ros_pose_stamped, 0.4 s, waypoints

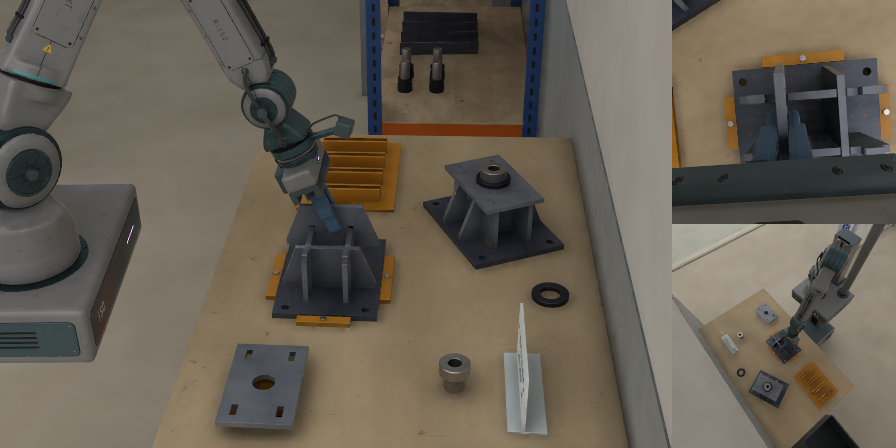R 487 148 89, 39 -2 -92, -7 -100 -1, 8. Base. Camera 564 -1231 935, -5 85 -53, 100 3 -4
pose: {position: {x: 0.4866, y: 0.1479, z: 0.0890}, orientation: {x: 0.980, y: -0.035, z: 0.197, w: 0.003}}
gripper: {position: 0.0079}
base: {forward: 0.0000, left: 0.0000, turn_left: 0.000}

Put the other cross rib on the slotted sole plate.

pose: {position: {x: 0.4857, y: 0.1472, z: 0.0797}, orientation: {x: 0.980, y: -0.035, z: 0.197, w: 0.003}}
gripper: {position: 0.0000}
